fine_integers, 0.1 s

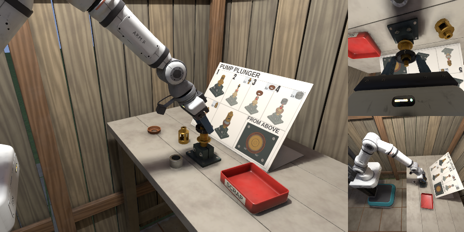R 728 -52 123, 51 -4 -86, 9 100 0, 55. Camera 304 -634 463, 43 81 -39, 88 -47 -1
72751,-5192,12308,1124,25983,-274,5528

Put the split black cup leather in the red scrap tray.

72769,-5190,15680,1123,25982,-273,4388
